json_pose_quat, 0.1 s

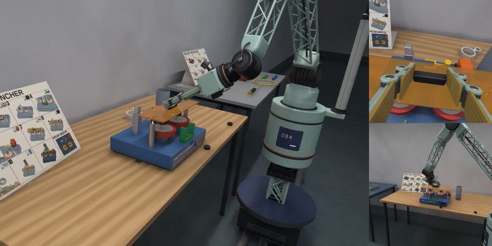R 686 -447 214, 0 -82 -58, -100 0 0, 69. Base. Camera 1726 73 570, -85 -38 -36, -44 89 9
{"arm": {"position": [0.686, -0.447, 0.214], "rotation": [0.325, 0.629, -0.627, 0.325], "gripper": 0.069}, "base": [0.000, 0.000, 0.000]}

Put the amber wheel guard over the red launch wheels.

{"arm": {"position": [0.687, -0.448, 0.212], "gripper": 0.060}}
